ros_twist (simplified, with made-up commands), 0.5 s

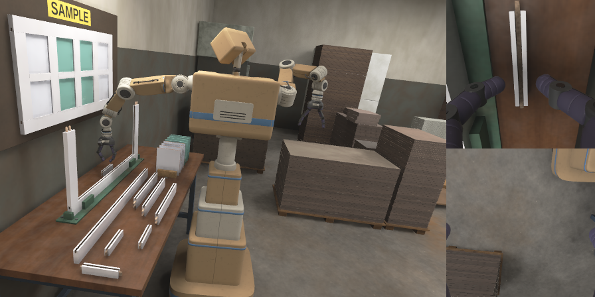R 170 -497 1137, 0 0 -100, 0 100 0, 126, tips 0 -74 146, 0 74 147. L 107 707 802, 0 0 -100, 7 100 0, 28, tips 0 23 146, 0 -22 147. Base. Camera -1492 87 1453, 95 -4 -30, -1 -99 11

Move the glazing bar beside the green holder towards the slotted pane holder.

right_twist: {linear: {x: 0.001, y: 0.000, z: 0.000}, angular: {x: 0.00, y: 0.00, z: 0.00}}
right_gripper: {position: 0.126}
right_thumb: {thumb_x: 0.000, thumb_y: 0.000, thumb_z: 0.000}
right_index: {index_x: 0.000, index_y: 0.000, index_z: 0.000}
left_twist: {linear: {x: 0.000, y: -0.001, z: -0.099}, angular: {x: 0.00, y: 0.00, z: 0.00}}
left_gripper: {position: 0.029}
left_thumb: {thumb_x: 0.000, thumb_y: 0.000, thumb_z: 0.000}
left_index: {index_x: 0.000, index_y: 0.000, index_z: 0.000}
cmd_vel: {linear: {x: 0.000, y: 0.000}, angular: {z: 0.000}}
